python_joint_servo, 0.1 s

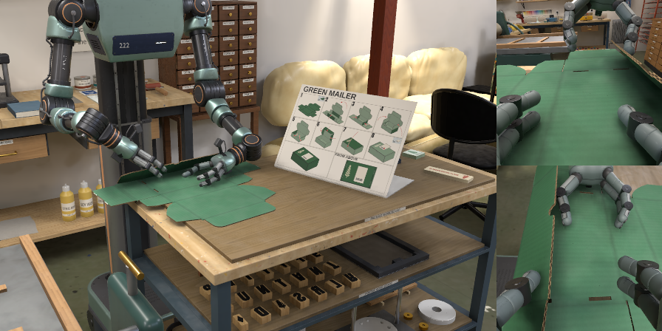R joints 0 14 100 59 -89 2, 442 -142 70, 12 71 -70, 98 1 17, 80, tips 0 -49 145, 12 48 147, -12 47 147. L joints 16 -3 55 75 -82 -24, 478 -17 29, 3 -97 -24, -99 -1 -10, 80, tips 0 49 146, 12 -47 147, -12 -48 146. Torso joints 848. Base. Camera 1881 -805 636, -77 55 -33, 58 82 0
right.servo_j([0.002, 0.241, 1.749, 1.024, -1.548, 0.027])
right.gripper.move(0.080)
right.move_thumb(0.000, -0.049, 0.145)
right.move_index(0.012, 0.048, 0.147)
right.move_middle(-0.012, 0.047, 0.147)
left.servo_j([0.274, -0.054, 0.956, 1.308, -1.433, -0.421])
left.gripper.move(0.080)
left.move_thumb(0.000, 0.049, 0.146)
left.move_index(0.012, -0.047, 0.147)
left.move_middle(-0.012, -0.048, 0.146)
torso.move(0.848)
base.move(0.000, 0.000, 0.000)

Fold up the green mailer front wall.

right.servo_j([-0.014, 0.250, 1.771, 1.030, -1.533, 0.024])
right.gripper.move(0.072)
right.move_thumb(0.000, -0.045, 0.146)
right.move_index(0.012, 0.044, 0.144)
right.move_middle(-0.012, 0.044, 0.144)
left.servo_j([0.279, -0.058, 0.927, 1.285, -1.421, -0.434])
left.gripper.move(0.082)
left.move_thumb(0.000, 0.052, 0.146)
left.move_index(0.012, -0.048, 0.147)
left.move_middle(-0.012, -0.047, 0.147)
torso.move(0.847)
